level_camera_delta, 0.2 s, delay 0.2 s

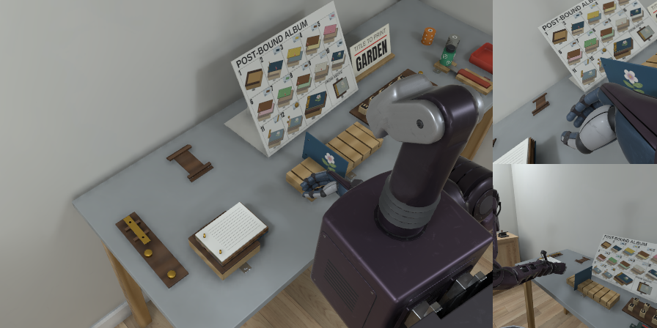R 146 984 744, -92 38 -7, -3 10 99, 14, tips 12 26 104, 18 52 105, 3 53 105, -11 53 102, -24 55 92. Base. Camera 1895, 0 77 64, 100 0 0

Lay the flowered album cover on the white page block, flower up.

R566502505508527506501t500500500i500500500 B500500500
